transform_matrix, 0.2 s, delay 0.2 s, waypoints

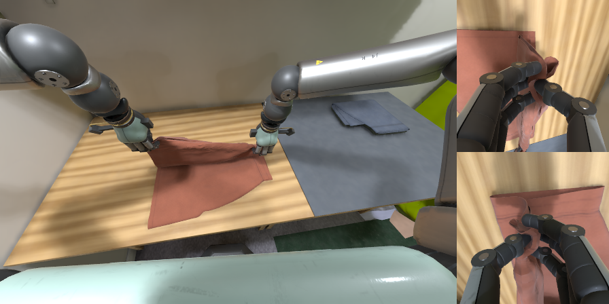R 516 -152 87, 15 2 -99, -99 -7 -15, 3, tips 0 -10 144, 23 -4 143, 0 10 147, -23 -3 145. L 478 242 192, 29 3 -96, 95 7 30, 3, tips 0 11 143, 23 1 144, 0 -10 148, -23 0 146. Base. Head -3 52. Camera 130 -3 574, 61 -3 -79, -5 -100 0
right matrix: 0.068 -0.986 0.154 0.516 -0.998 -0.065 0.021 -0.152 -0.011 -0.155 -0.988 0.087; gripper: 0.003; thumb: 0.000 -0.010 0.144; index: 0.023 -0.004 0.143; middle: 0.000 0.010 0.147; ring: -0.023 -0.003 0.145
left matrix: -0.073 0.953 0.295 0.478 0.997 0.068 0.029 0.242 0.008 0.296 -0.955 0.192; gripper: 0.003; thumb: 0.000 0.011 0.143; index: 0.023 0.001 0.144; middle: 0.000 -0.010 0.148; ring: -0.023 0.000 0.146
base: 0.000 0.000 0.000
head: -0.051 0.908

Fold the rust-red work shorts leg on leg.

right matrix: 0.068 -0.989 0.133 0.509 -0.998 -0.066 0.021 -0.152 -0.012 -0.134 -0.991 0.078; gripper: 0.000; thumb: 0.000 0.010 0.133; index: 0.023 -0.006 0.141; middle: 0.000 -0.004 0.141; ring: -0.023 -0.011 0.141
left matrix: -0.075 0.942 0.329 0.452 0.997 0.070 0.027 0.241 0.003 0.330 -0.944 0.164; gripper: 0.001; thumb: 0.000 -0.007 0.133; index: 0.023 0.007 0.140; middle: 0.000 0.005 0.141; ring: -0.023 0.010 0.141
base: 0.001 0.000 0.000
head: -0.051 0.906
